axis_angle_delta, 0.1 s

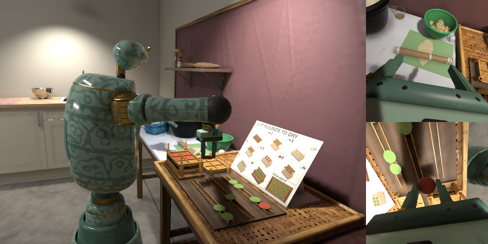R 447 -163 179, -1 -1 -100, -100 0 1, 42. L 461 402 204, 77 4 -64, 5 -100 -1, 110. Base. Camera -45 -1102 563, 35 91 -21, 93 -35 3

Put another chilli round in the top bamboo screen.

right position: -0.7 5.3 0.9; rotation: 0.92 0.36 0.18 0.1; gripper: 4.1
left position: 0.0 0.0 0.0; rotation: -0.79 -0.12 -0.60 0.1
base: 0.0 0.0 0.0
